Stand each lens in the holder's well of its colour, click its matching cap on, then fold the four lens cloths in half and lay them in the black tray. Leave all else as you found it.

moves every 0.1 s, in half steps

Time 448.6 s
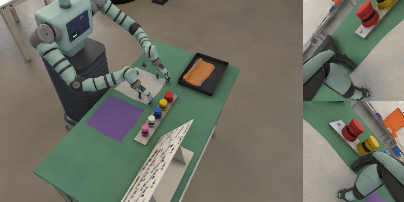C549 R490769484500600500586500449055t513505604i517573605m503574605e397731480 L517769528500600500414500552055t513495604i518427605m503427605e471727611

Ri500495500
Rt500506500i500495500m500495500 Lt499495500i500505500m500505500
Ri500495500m500495500 Lt499495500i500505500m500505500
Rt500505500i500495500m500495500 Lm500505500
Rt500505500i500495500m500495500 Lt500495500i500505500m500505500
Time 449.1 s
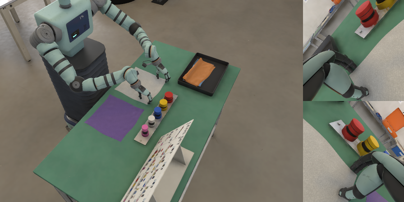C549 R490769484500600500586500449046t512509604i517567605m503567605e397730480 L517769529500600500415500552047t513492604i518431606m503433605e471727611

Rt500505500i500495500m500495500 Lt500495500i500505500m500505500
Ri500495500m500495500 Lt500495500m500505500
Rt500505500i500495500m500495500 Lt500495500i500505500m500505500
Rt500505500i500495500m500495500 Lt500495500i500505500m500505500
Rt500505500i500494500m500495500 Lt500495500i500505500m500505500
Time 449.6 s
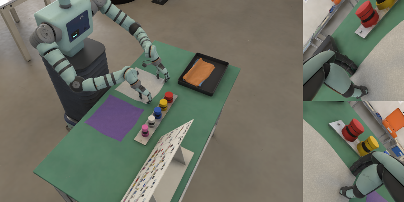C549 R490769484500600500586500449038t512512604i517564606m503560605e397730480 L517769529500600500415500552040t513490605i518434606m503441605e471727611

Rt500505500i500494500m500495500 Lt500495500i500506500m500505500
Rt500505500i500494500m500495500 Lt500495500i500506500m500505500
Rt500505500i500492499m500495500 Lt500495500i500506499m500505500
Rt500505500i500491499m500495500 Lt500495500i500507499m500505500
Rt500505500m500495500 Lt500494500i500508499m500505500
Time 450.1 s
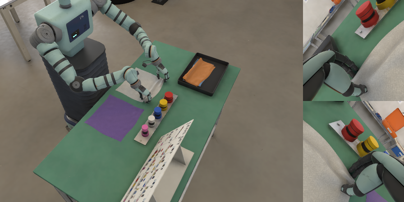C549 R490768484500600500586499449028t512516605i517561606m503554605e397731480 L517768528500600500415500552032t513487605i518438606m503447605e471727611

Rt500506500i500494500m500495500 Lt500494500m500505500
Rt500506500i500495500m500495500 Lt500494500i500504500m500505500
Rt500506500i500495500m500495500 Lt500493499i500504500m500505500
Rt500503500i500494500m500495500 Lt500497499i500504500m500505500
Rt500503499i500495500m500495500 Li500504500m500505500
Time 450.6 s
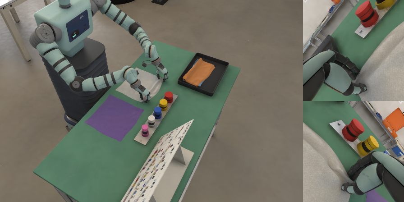C549 R490768485500600500586500449016t512519605i517549605m503546605e397730480 L517768529499600500415500552021t513484605i518446605m503455605e471727611

Ri500494500m500494500 Li500504500m500505500
Ri500494500m500494500 Li500504500m500506500
Ri500494499m500494499 Li500504500
Ri500494498m500500499 Li500504500
Rt500504500i500497499m500498499 Li500504500m500501499
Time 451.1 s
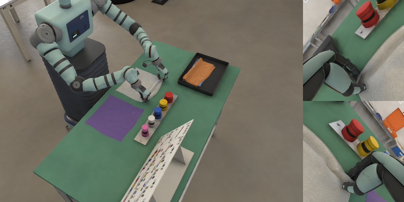C549 R491768484500600500586500449006t513522604i517541605m503540605e397730480 L518768528500600500415500552015t513483604i518452605m503460606e471727611

Rt501508499i500497499m500498499 Li500505500
Rt501511498i500496499m500496499 Li500505500
Ri499495498m501496498 Li500505500
Rt501509498m501496499 Li500505499
Rt501509498i499496498m501496499 Li500506498
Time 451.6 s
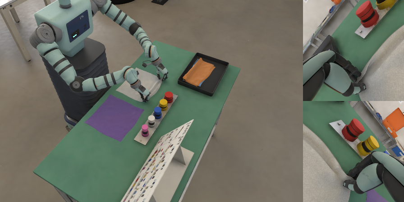C549 R490769484500600500586500449000t513526604i517538604m504538605e397731480 L517769529500600500415500552012t513483604i518457606m503460605e471727611

Lt500494500i499503499m500502500
Lt500489499i499504499m500503499
Ri500495498 L497500501t500487498i499504498m501504498
Lt500488498i499506498m501505498
Lt501490498
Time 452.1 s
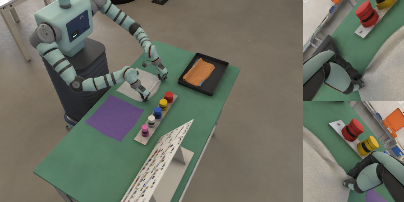C549 R490768484500600500586500449000t513527604i517539604m504538605e397730480 L517769529500600500415500552001t513477604i517463603m504463604e471727611

hold
Lt501491498i500504498
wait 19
R497498501 L499498502
R496496503 L496496503
R496492503 L496492503
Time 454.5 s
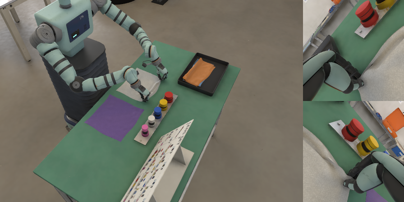C549 R490768484500600500586500449000t513527604i517539604m504538605e397731480 L517768529500600500415500552000t513475604i517462604m504463605e471727611

R494486504499500497500 L494486504499498497500
R491482505t500509498 L491480505
R489480504 L490478506499500497500
R488476507499500497500e495496491 L488476507497500496500
R485474508497500496500i499494497 L483476507
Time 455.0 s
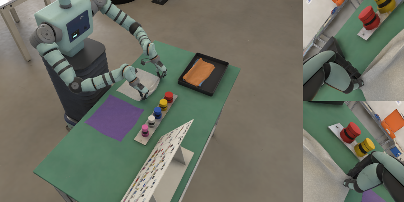C549 R488764486502600499586498449000t513528604i517539604m504537605e395731478 L515764530502600498414503551000t513475604i517462604m504463605e471728613

R482474509497500496500t500509497 L479474512497500496500
R480472513498498495500 L478472514498498495500
R478470514496498494500 L478470514498498495500
R477470511495498496500 L475470515496498494500e503500517
R476470513495500496500 L473470514e502500519
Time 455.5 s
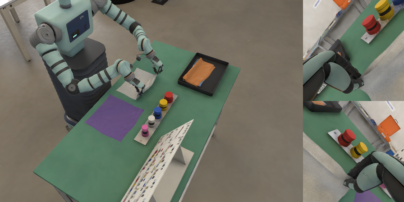C549 R483757488507600496586492450000t513528604i517540604m504537605e391733477 L510757533507600496414508550000t513475604i517462604m504463605e470729618

R475472515498500495500 L474472516497500496500
R474474516498498495500 L472474517496498494500
R472476517496498494500 L469476518496498494500
R469478518495498493500 L466478519496498494500
R469478518495498493500 L464480520497498492500
